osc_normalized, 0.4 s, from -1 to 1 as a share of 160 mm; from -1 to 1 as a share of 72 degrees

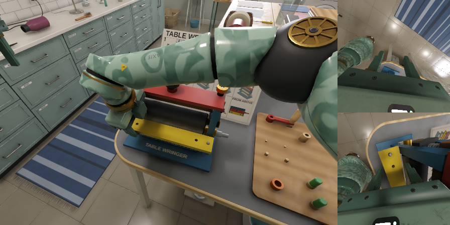R 487 138 131, 30 -8 -95, 93 -21 31, 61. L 497 463 286, -1 1 -100, 100 5 0, 54. Base. Head 7 45. Camera 179 10 499, 70 8 -71, 12 -99 0

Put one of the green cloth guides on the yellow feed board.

[-0.294, 0.062, 0.340, -0.015, 0.023, -0.032, -0.11, 0.000, 0.000, 0.000, 0.000, 0.000, 0.000, 0.02, 0.000, 0.000, 0.000, 0.000, 0.000]
